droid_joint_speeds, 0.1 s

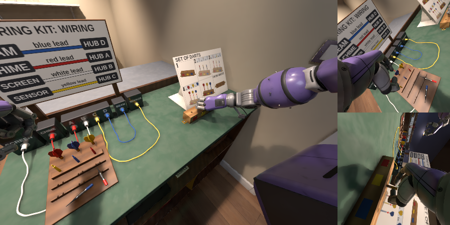R joints -24 119 3 88 52 45 -28, 569 -371 68, 88 7 -47, -5 100 5, 10, tips 18 30 106, 18 65 108, 6 43 74, -10 40 66. L joints 126 75 -72 135 84 -80 44, 419 210 217, 0 0 -100, -96 30 0, 9, tips 18 -29 107, 18 -64 108, 7 -43 74, -10 -41 66. Torso joints 415. Base. Head -22 40. Camera 171 -31 425, 71 -28 -65, -37 -93 0

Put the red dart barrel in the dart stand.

[0.23, 0.01, -0.15, 0.05, -0.07, 0.00, 0.12, 0.90, 0.000, 0.000, 0.000, 0.000, 0.000, 0.000, 0.000, 0.000, 0.000, 0.000, 0.000, 0.000, 0.00, 0.00, 0.00, 0.00, 0.00, 0.00, 0.00, 0.90, 0.000, 0.000, 0.000, 0.000, 0.000, 0.000, 0.000, 0.000, 0.000, 0.000, 0.000, 0.000, 0.000, 0.000, 0.000, 0.00, 0.00, 0.00]
